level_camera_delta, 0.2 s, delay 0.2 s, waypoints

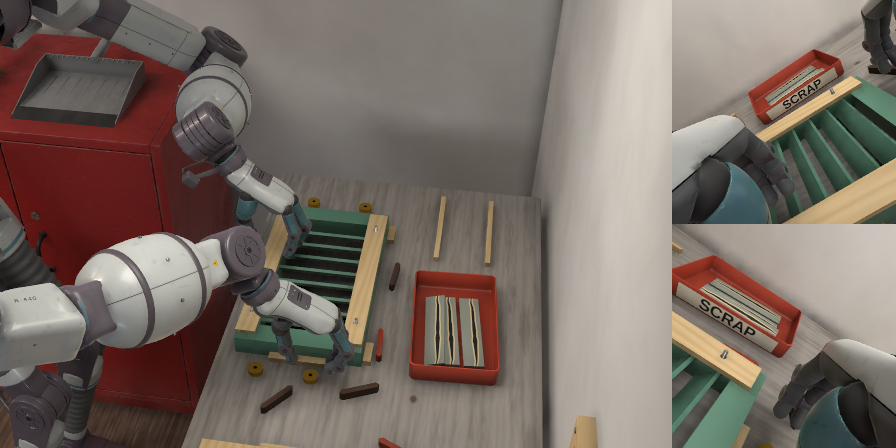R -47 1109 1025, 0 100 0, 98 0 -17, 46, tips 21 26 153, 34 92 155, 9 91 154. L -126 1086 1293, 1 100 -4, -99 2 17, 44, tips 21 -26 153, 33 -90 155, 9 -91 155. Base. Camera 1167, 0 63 78, 100 1 0

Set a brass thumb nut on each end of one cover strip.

R500500500500499499499t500500500i500500500m500500500 L567486574500500500502t500501500i500499500m500499500 B500500500
